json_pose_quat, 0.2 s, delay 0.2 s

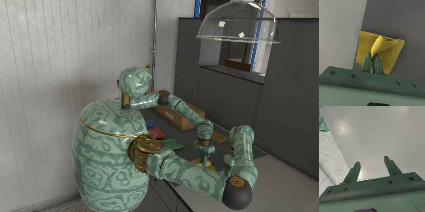R 425 -342 1040, -1 0 -100, 100 -1 -1, 68. L 489 -87 939, 0 -9 -100, -8 99 -9, 8. Base. Camera -259 -858 1644, 48 81 -34, 87 -49 5
{"right": {"position": [0.425, -0.342, 1.040], "rotation": [0.003, -0.710, -0.704, 0.001], "gripper": 0.068}, "left": {"position": [0.489, -0.087, 0.939], "rotation": [0.001, -0.040, 0.998, -0.046], "gripper": 0.008}, "base": [0.000, 0.000, 0.000]}

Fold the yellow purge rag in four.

{"left": {"position": [0.489, -0.086, 0.933], "rotation": [0.002, -0.036, 0.997, -0.063], "gripper": 0.005}}
